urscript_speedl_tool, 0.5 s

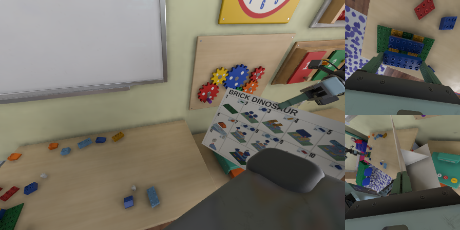R 400 245 340, -72 68 10, 56 49 67, 3. L -650 479 20, 0 100 0, 90 0 44, 94. Base. Camera 565, 0 65 76, 100 0 0

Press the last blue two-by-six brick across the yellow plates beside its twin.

speedl(in_tool([0.000, 0.000, 0.000, 0.00, 0.00, 0.00]), a=5) # right
rq_move(255) # right
speedl(in_tool([0.006, 0.006, 0.046, -0.01, -0.02, 0.00]), a=5) # left
rq_move(59) # left
set_base([0.000, 0.000, 0.000])
